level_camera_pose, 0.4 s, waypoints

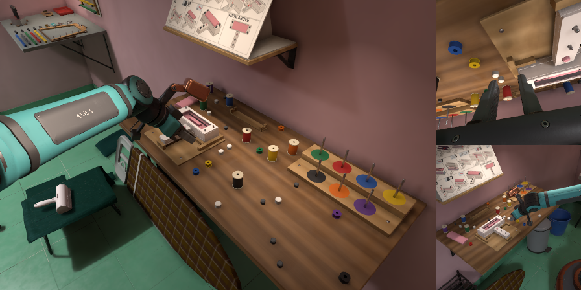R -104 504 664, 52 79 33, -53 0 85, 29. Camera 588, -2 63 78, 100 3 0
R474626416552579533447500585029

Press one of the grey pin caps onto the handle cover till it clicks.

R498629382534593514462500592029
